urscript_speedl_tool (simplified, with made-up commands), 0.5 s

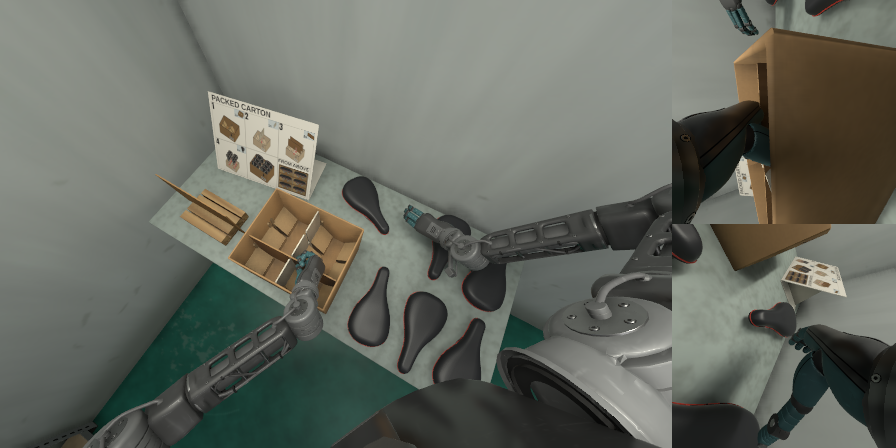R 304 775 316, 31 78 54, -87 0 50, 96, tips 15 -26 115, 21 120 115, 4 120 117, -13 121 113. L -110 735 172, -60 65 47, -69 -13 -71, 0, tips 25 -40 125, 21 -55 127, 4 -55 125, -10 -40 66. Base. Head -30 68. Camera 896, 0 93 38, 100 0 0

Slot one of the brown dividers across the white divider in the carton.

right: speedl(in_tool([0.000, 0.000, 0.000, 0.00, 0.00, 0.00]), a=5)
right: rq_move(0)
right: set_thumb([0.000, 0.000, 0.000])
right: set_index([0.000, 0.000, 0.000])
right: set_middle([0.000, 0.000, 0.000])
right: set_ring([0.000, 0.000, 0.000])
left: speedl(in_tool([-0.023, -0.003, -0.069, -0.01, 0.00, 0.00]), a=5)
left: rq_move(193)
left: set_thumb([-0.016, 0.027, 0.000])
left: set_index([0.002, -0.032, -0.001])
left: set_middle([0.002, -0.018, 0.000])
left: set_ring([0.000, 0.000, 0.000])
set_base([0.000, 0.000, 0.000])
set_head([0.00, 0.00])
